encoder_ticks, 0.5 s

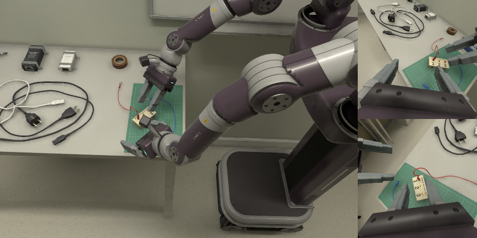R joints -9 44 86 1 -115 -30 -86, 589 -2 80, 44 52 -73, 69 -72 -10, 44. L joints 7 50 51 55 -68 -42 -153, 605 121 83, 60 -55 -58, -67 -74 0, 94. Torso joints 770. Camera 513 578 834, -3 -57 -82, -100 -1 5
1944,2548,3027,2063,740,1711,1071,44,2132,2619,2631,2669,1273,1572,312,94,770

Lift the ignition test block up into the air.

2029,2698,2874,2069,843,1507,753,44,2030,2541,2756,2699,1457,1564,191,94,769
